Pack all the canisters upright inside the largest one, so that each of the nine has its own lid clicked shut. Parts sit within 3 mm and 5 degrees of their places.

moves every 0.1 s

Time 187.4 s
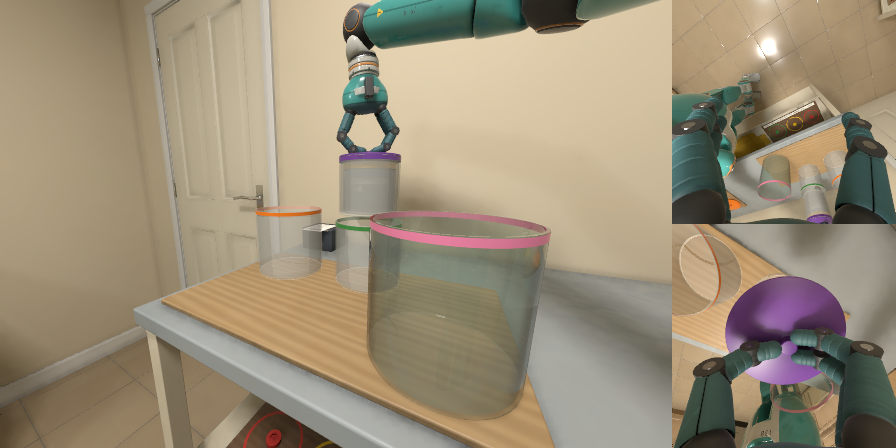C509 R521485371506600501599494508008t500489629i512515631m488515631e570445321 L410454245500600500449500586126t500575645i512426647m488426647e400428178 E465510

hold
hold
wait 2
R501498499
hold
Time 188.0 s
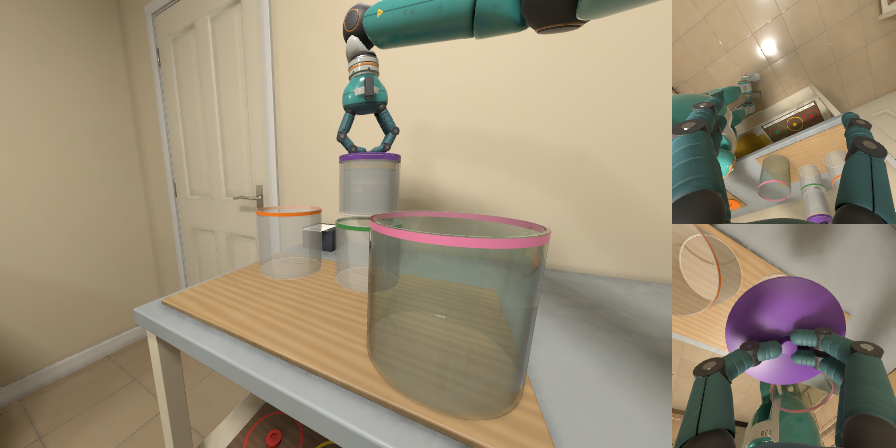C509 R521485371506600501599494508008t500489629i512515631m488515631e570445321 L410454245500600500449500586126t500575645i512426647m488426647e400428178 E465510

hold
hold
R499499499
R499500499501500499500
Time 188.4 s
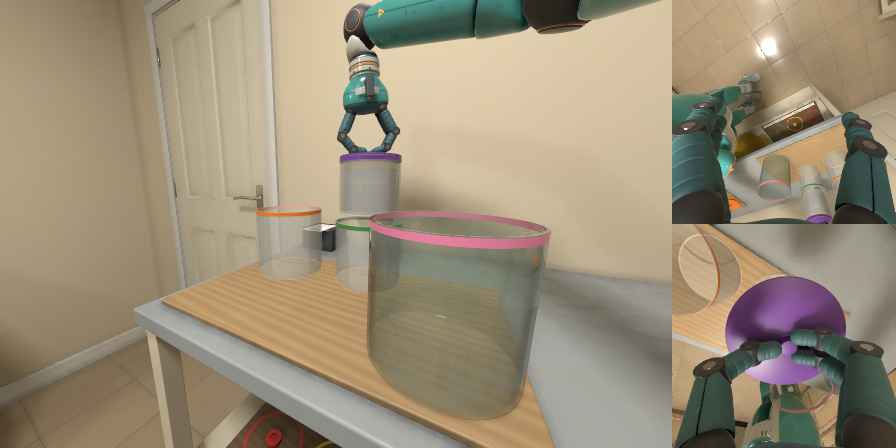C509 R521485371506600501599494508008t500489629i512515631m488515631e570445321 L410454245500600500449500586126t500575645i512426647m488426647e400428178 E465510

R499502499
R500504499i500484490
R500508499
R500512499
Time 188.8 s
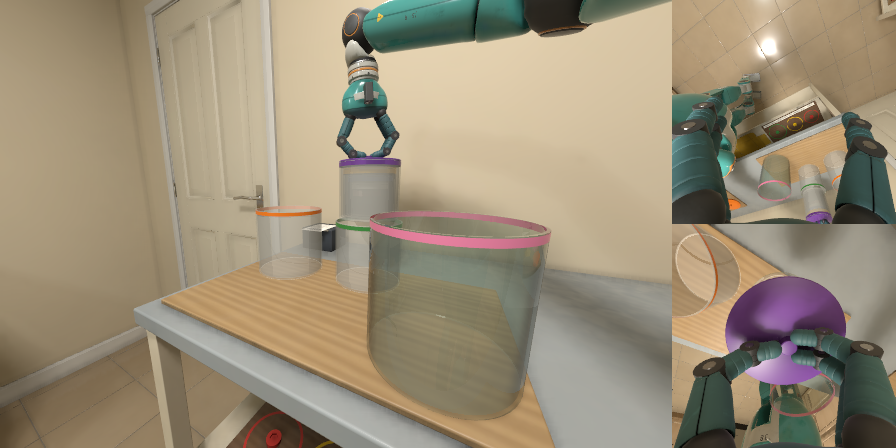C509 R521488371507600502599493508008t500489629i512514631m488515631e571446321 L410454245500600500449500586126t500575645i512426647m488426647e400428178 E465510

R500519499
R500527500
R501532500
R501534499
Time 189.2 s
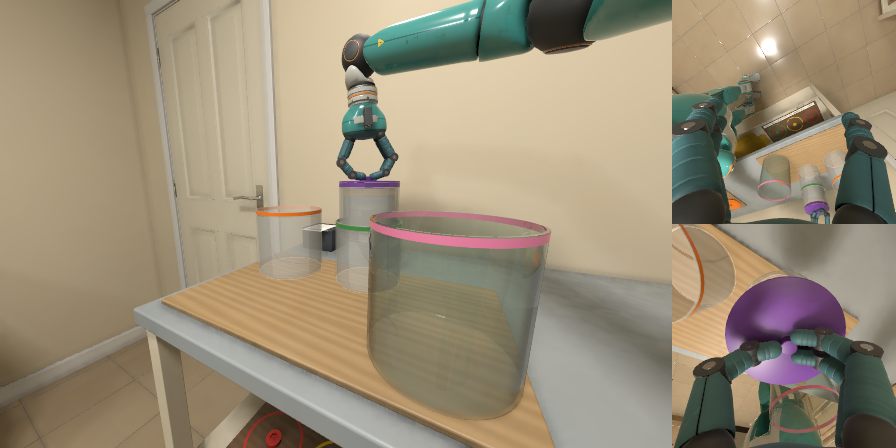C509 R521500371507600502599493508008t500489629i512514631m488515631e574451322 L410455245500600500449500586126t500575645i512426647m488426647e400428178 E465510

R500534499
R500532499e503510502
R500528499e502508501
R500522499e502507501
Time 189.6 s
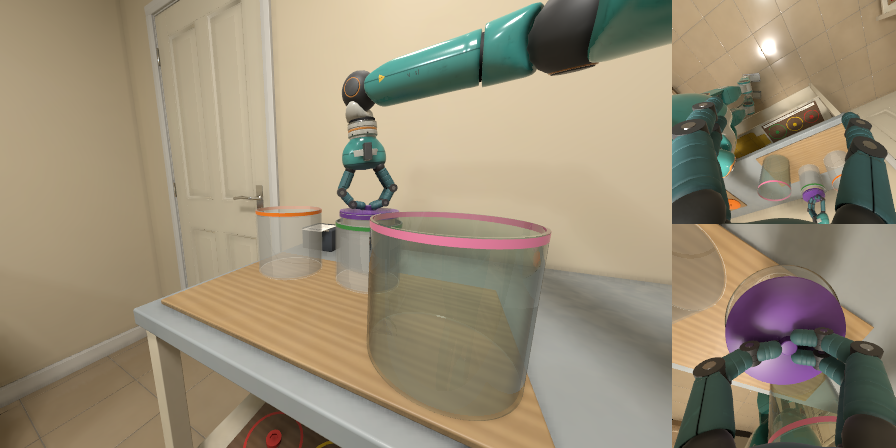C509 R521514371507600502599493508008t500489629i512514631m488515631e575456323 L410455245500600500449500586126t500575645i512426647m488426647e400428178 E465510

R500516499e501506501
R500510500e500504501
R499502500
R500500500
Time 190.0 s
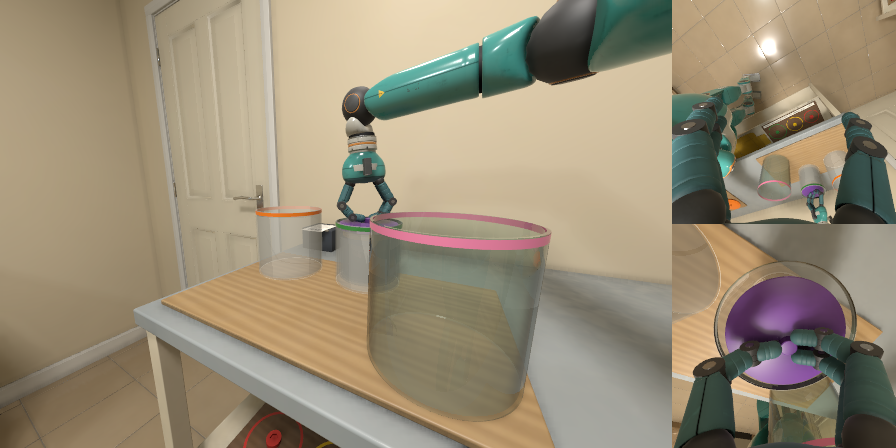C509 R521520371507600502599493508008t500489629i512514631m488515631e575458324 L410455245500600500449500586126t500575645i512426647m488426647e400428178 E465510

hold
R500498500
hold
hold
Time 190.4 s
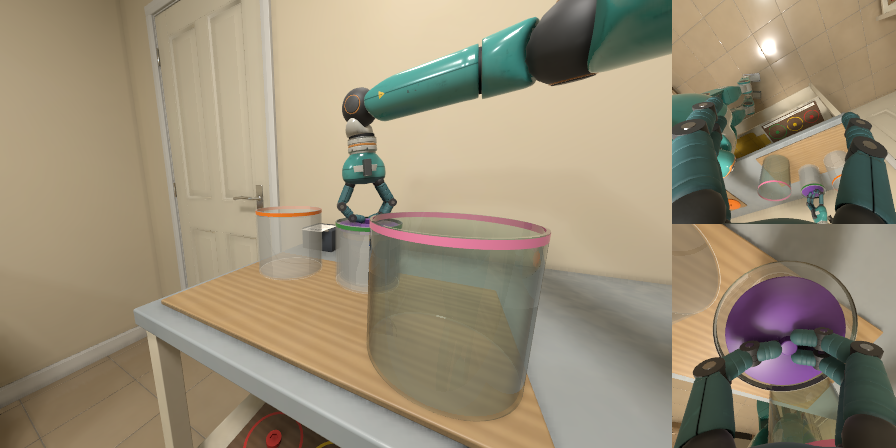C509 R521520371507600502599493508008t500489629i512514632m488515631e575458324 L410455245500600500449500586126t500575645i512426647m488426647e400428178 E465510

hold
hold
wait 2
R500499501
R500501501
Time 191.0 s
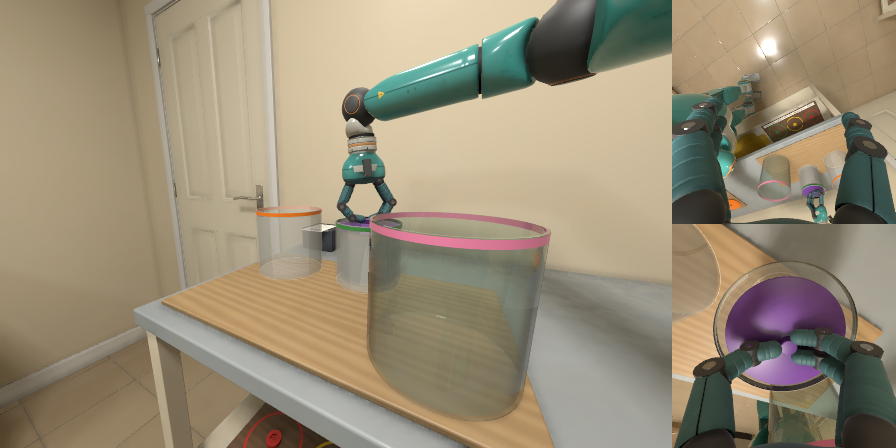C509 R521520371507600502599493508008t500489629i512514632m488515631e575458324 L410455245500600500449500586126t500575645i512426647m488426647e400428178 E465510

R500503500
R500502500
R500501500
hold
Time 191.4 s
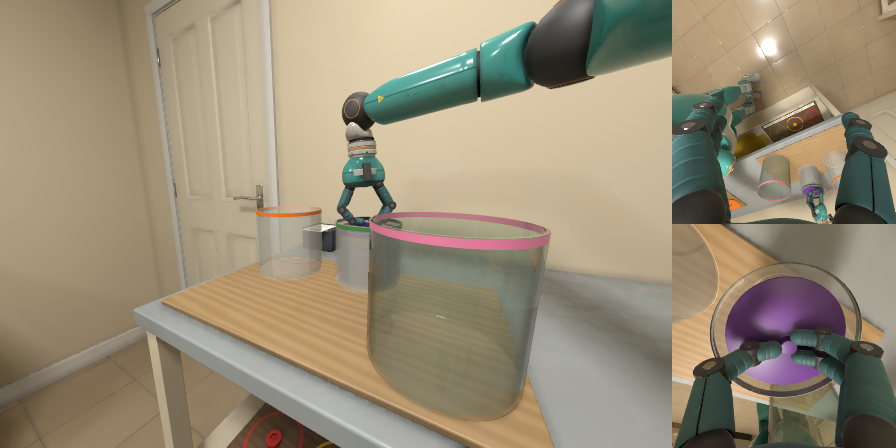C509 R521522371507600502599493508008t500489629i512514631m488515631e575459324 L410455245500600500449500586126t500575645i512426647m488426647e400428178 E465510

R500499499
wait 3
R500501500t500508494i500492495m500492495
Rt500500501i500499500m500499500
Rt500498500i500501500m500501500
Rt500497500i500503500m500503500
Rt500496500i500505500m500505500
Rt500496500
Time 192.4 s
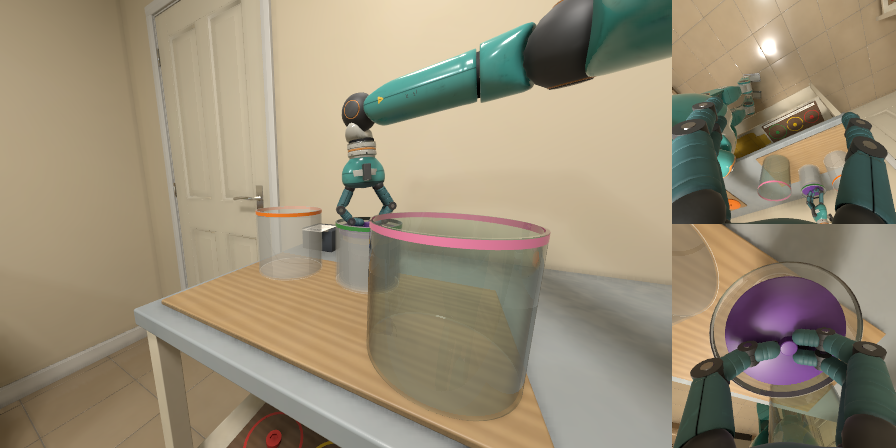C509 R521522371507600502599493508013t500487628i512517631m488517631e575459324 L410455245500600500449500586126t500575645i512426647m488426647e400428178 E465510

Rt500496501
Rt500496501i500501500m500499500
R500499500m500499500
R500497500t500497502
R500491500i500499500
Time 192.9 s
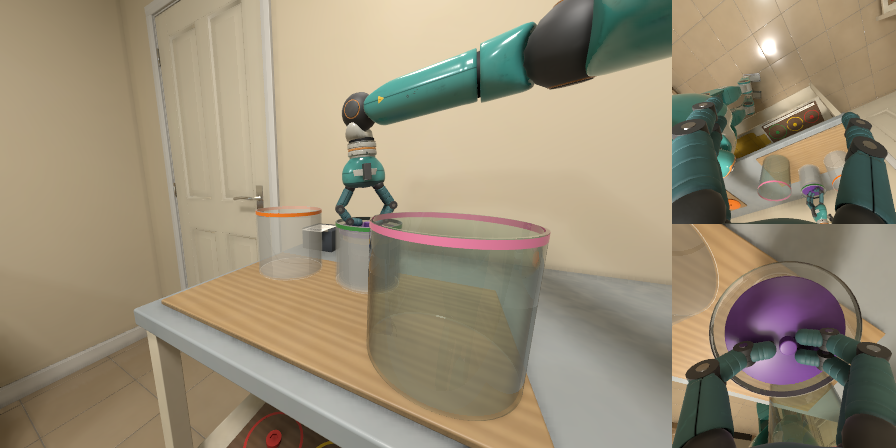C509 R521522371507600502599493508019t500483629i512519631m488519631e575459324 L410455245500600500449500586126t500575645i512426647m488426647e400428178 E465510

R500483500t500498501
R500475500t500499500m500499500
R499471500i500499499
R500474500
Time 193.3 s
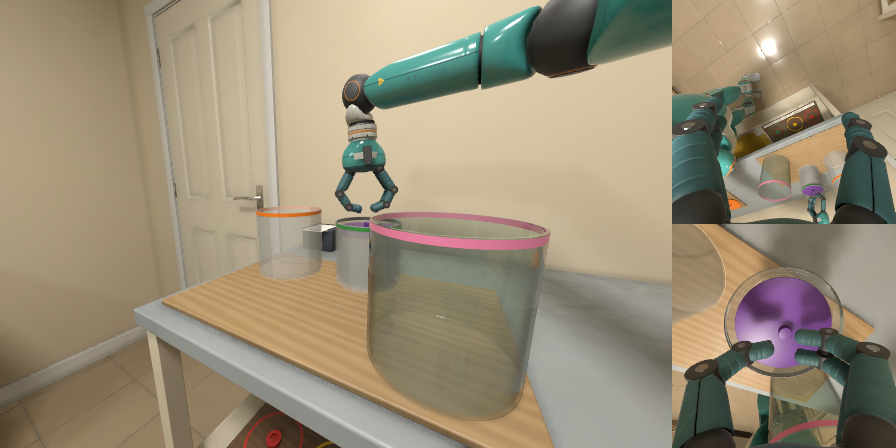C509 R521513371507600502599493508020t500482630i512518631m488518631e575455323 L410455245500600500449500586126t500575645i512426647m488426647e400428178 E465510

R500480500
R500488500
hold
hold
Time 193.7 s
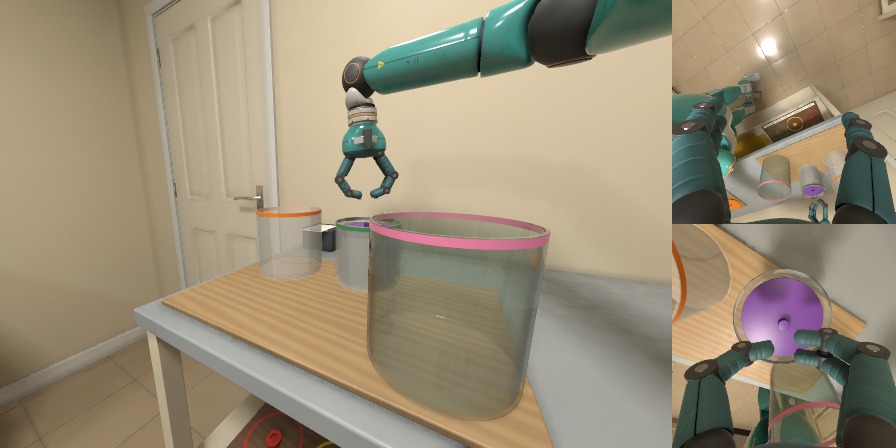C509 R521507371507600502599493508019t500481630i512518631m488518631e574453323 L410455245500600500449500586126t500575645i512426647m488426647e400428178 E465510

R500500500 L500500500
hold
R505500499t500497500i500502500m500502500
R513501497
R527502494
R541503490
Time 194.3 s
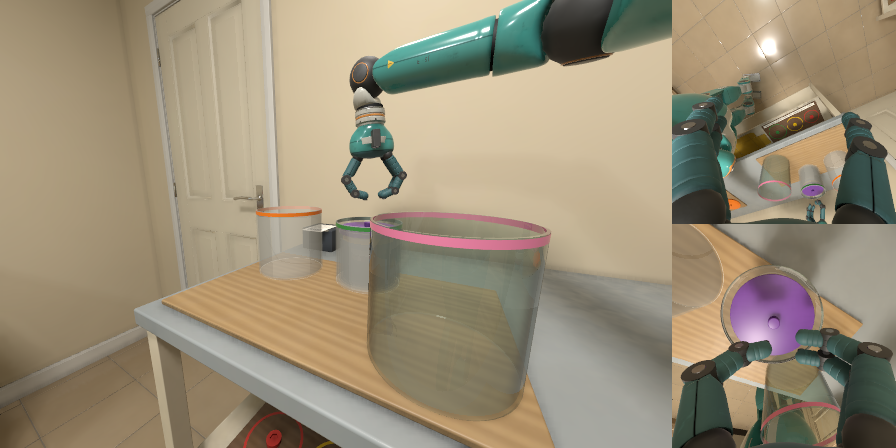C509 R527507370507600502599493508023t500479630i512519631m488519631e580453322 L410455245500600500449500586126t500575645i512426647m488426647e400428178 E465510

R553504487500501501500
R561505485
R565506484499501500500
R564506484
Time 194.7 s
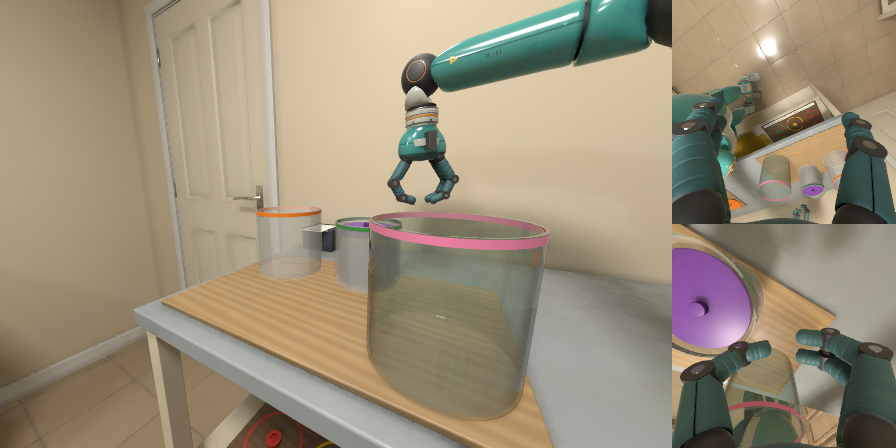C509 R551510364506600502600494507024t500479630i512520631m488520631e603453313 L410455245500600500449500586126t500575645i512426647m488426647e400428178 E465510

R564506484499501500500
R565506483
R565506484499501500500
R565507484499501500500
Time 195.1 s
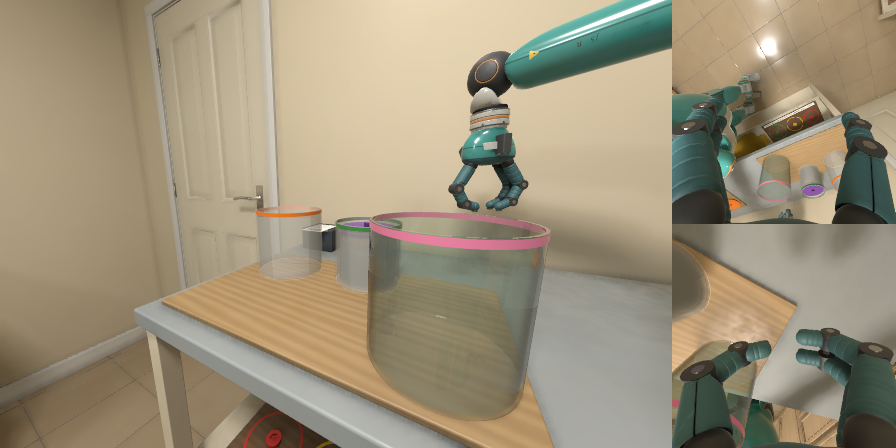C509 R576512357506600502600494506024t500479630i512520631m488520631e621451297 L410455245500600500449500586126t500575645i512426647m488426647e400428178 E465510

R564508484
R563508484500501500500e524500463
R563508484
R564509484499501501500
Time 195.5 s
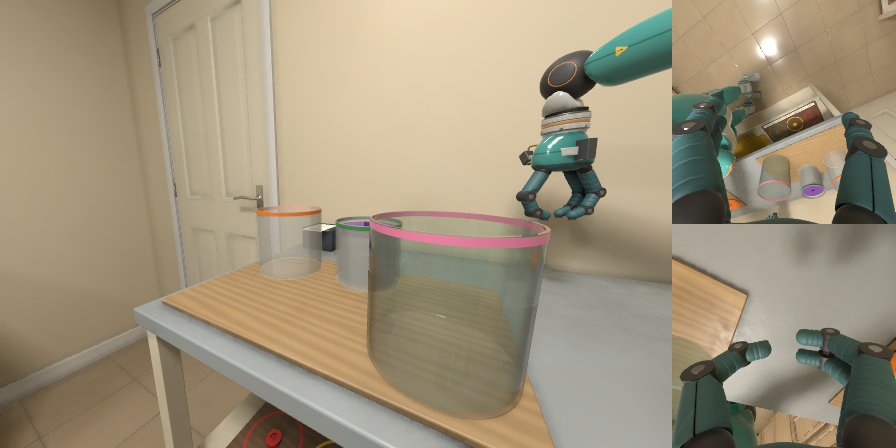C509 R607516350506600501600494505024t500479630i512520631m488520631e632450281 L410455245500600500449500586126t500575645i512426647m488426647e400428178 E465510

R565509484
R565510484500501500500e511500474
R564510484e509503478
R564510484500501500500e507503483
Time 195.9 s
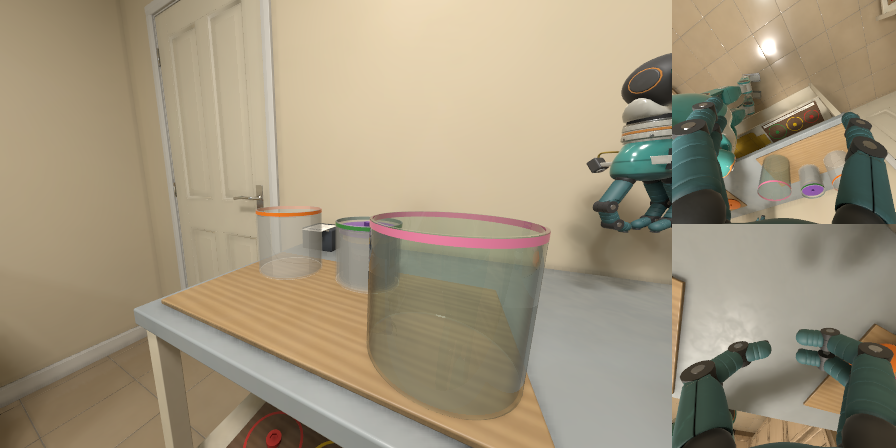C509 R635520343505600501600495503024t500479630i512520631m488520631e637450269 L410454245500600500449500586126t500575645i512426647m488426647e400428178 E465510

R563511484e505503489
R561510485e504504493
R556510486500501499500
R548508488
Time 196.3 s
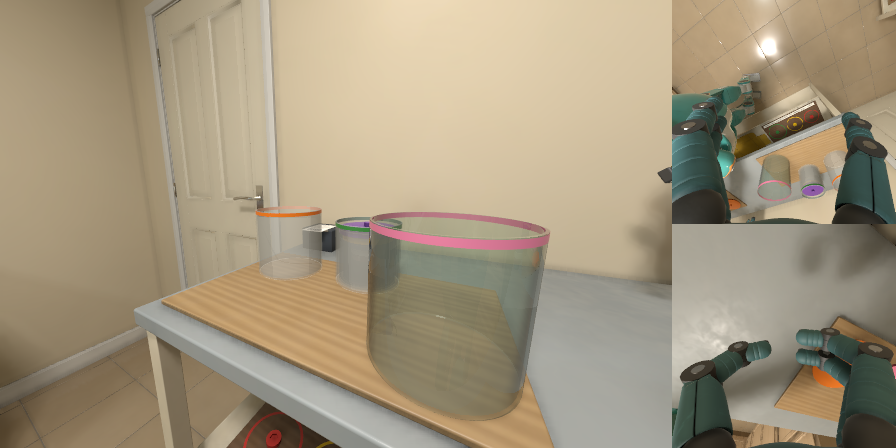C509 R661525337505600500600495502024t500479630i512520631m488520631e639452266 L410455245500600500449500586126t500575645i512426647m488426647e400428178 E465510

R536506491
R524504494500500500500
R514502497
hold
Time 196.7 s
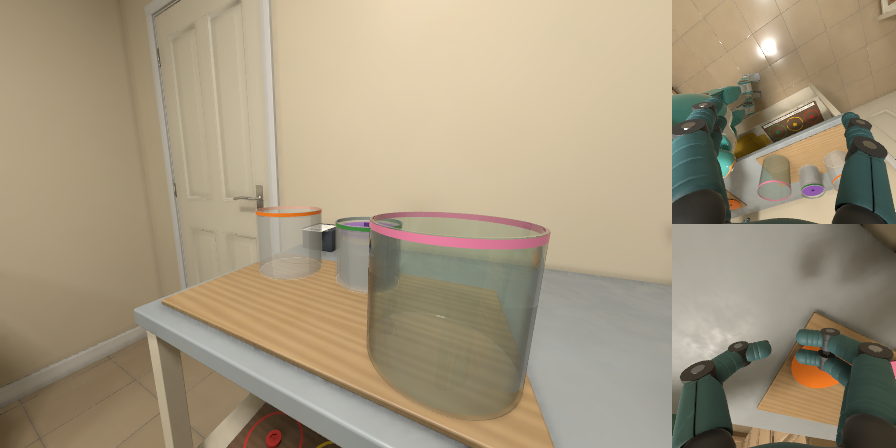C509 R673527334505600500600495502024t500479630i512520631m488520631e638453268 L410455245500600500449500586126t500575645i512426647m488426647e400428178 E465510

hold
hold
hold
B498499499
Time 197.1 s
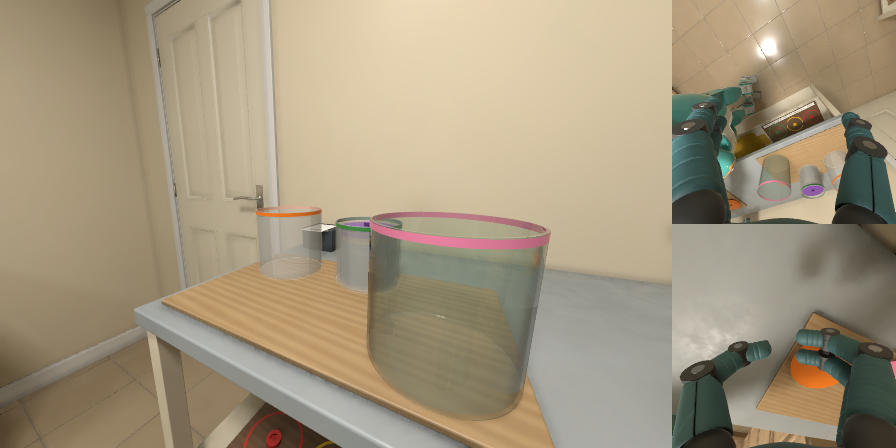C509 R673527334505600500600495502024t500479630i512520631m488520631e638453268 L410455245500600500449500586126t500575645i512426647m488426647e400428178 E465510

B493496498
B485491497
B476486495
B468482492
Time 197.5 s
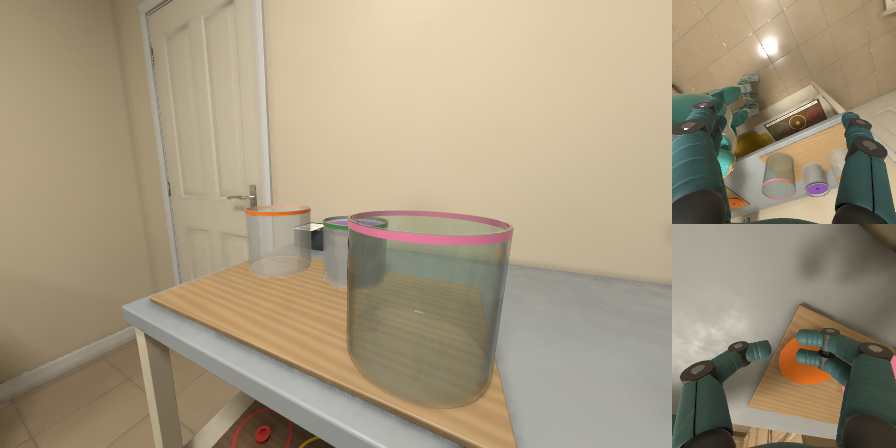C509 R673527334505600500600495502024t500479630i512520631m488520631e637453269 L410455245500600500449500586126t500575645i512426647m488426647e399428178 E465510

B462478491
B456475490
B450472488
B446469487
